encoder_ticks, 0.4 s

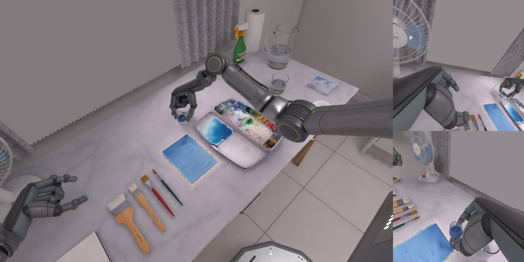R joints 39 12 71 49 -79 -12, 740 -123 117, -21 40 -89, 86 52 2, 18, tips 18 30 148, 18 79 149, 8 53 75, -12 50 67, -26 49 61. L joints 18 38 95 79 -61 25, 660 303 206, 0 -82 -57, -100 1 0, 38, tips 18 -17 148, 18 -94 149, 7 -52 88, -11 -48 78, -26 -47 70. Torso joints 762. Camera 246 181 728, 50 -38 -78, -66 -75 -6
2491,2183,2861,2611,1143,1917,18,18,30,148,18,79,149,8,53,75,-12,50,67,-26,49,61,2252,2479,3134,2952,1356,2336,38,18,-17,148,18,-94,149,7,-52,88,-11,-48,78,-26,-47,70,762

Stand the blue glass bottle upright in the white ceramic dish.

2468,2270,2851,2714,1053,1725,3,20,53,141,21,57,142,8,53,75,-13,50,66,-25,49,61,2252,2479,3134,2952,1356,2336,38,18,-17,148,18,-94,149,7,-52,88,-11,-48,78,-26,-47,70,762
